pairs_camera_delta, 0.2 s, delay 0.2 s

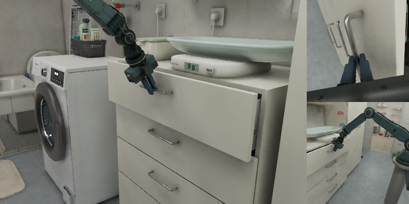R -4 -45 1013, 40 76 52, 69 -62 37, 10. Camera 1072, 0 -96 -28

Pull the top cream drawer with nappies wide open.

position x=-65 y=+14 z=-47 rotation rx=-3.0 ry=-1.2 rz=+3.8 grip=-10
